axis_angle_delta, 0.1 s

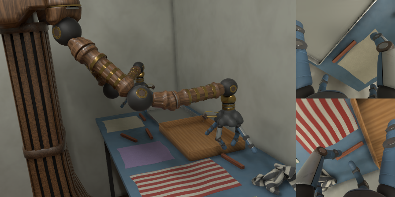R 756 -454 104, 0 0 -100, 94 33 0, 36, tips 0 -30 177, 146 0 158, 0 26 177, -146 0 158. L 529 404 101, 0 0 -100, 0 -100 0, 195, tips 0 110 179, 146 0 158, 0 -110 179, -146 0 158. Base. Camera 98 -1669 725, 22 94 -26, 97 -25 -8

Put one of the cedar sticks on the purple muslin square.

right position: 0.8 0.2 -0.8; rotation: 0.01 0.01 -1.00 5.5; gripper: 1.5; thumb: 0.0 1.0 -0.4; index: -0.8 0.0 0.6; middle: 0.0 -1.5 -0.7; ring: 0.8 0.0 0.7
left position: 0.0 1.3 -0.7; rotation: 0.33 -0.94 0.10 0.3; index: 0.0 0.0 0.0; ring: 0.0 0.0 0.0
base: 0.0 0.0 0.0
